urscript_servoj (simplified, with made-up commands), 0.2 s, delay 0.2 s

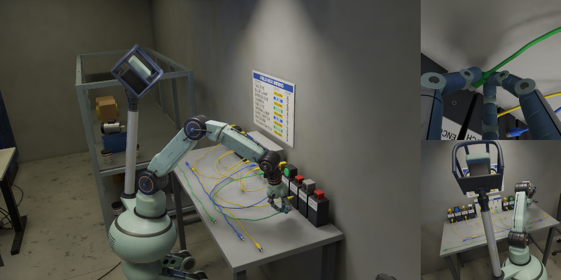R joints 51 29 81 22 55 -157, 404 -441 59, 23 -4 -97, -8 99 -6, 5, tips 0 -22 145, 4 0 145, -6 1 147. Torso joints 149. Base. Camera -449 -1506 937, 41 84 -37, 88 -46 -7
servoj([0.8973, 0.4988, 1.4117, 0.3807, 0.9526, -2.7329])
rq_move(246)
set_thumb([0.000, -0.022, 0.145])
set_index([0.004, 0.000, 0.145])
set_middle([-0.006, 0.001, 0.147])
set_torso([0.149])
set_base([0.000, 0.000, 0.0000])

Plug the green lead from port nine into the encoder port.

servoj([0.8629, 0.5651, 1.3219, 0.3733, 0.9586, -2.7034])
rq_move(217)
set_thumb([0.000, -0.003, 0.136])
set_index([-0.022, -0.013, 0.123])
set_middle([0.023, -0.014, 0.123])
